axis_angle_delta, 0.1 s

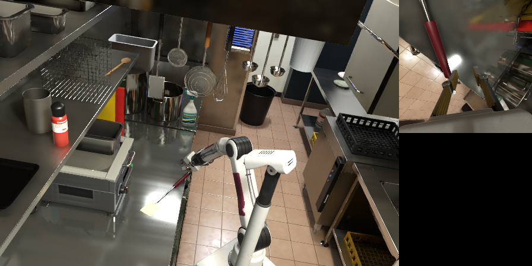R 678 -127 69, 64 -8 -76, 73 36 58, 44. Camera -481 951 1342, 59 -60 -54, -63 -76 14

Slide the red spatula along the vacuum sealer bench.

position: 0.3 0.4 0.0; rotation: -0.89 -0.21 -0.41 2.4
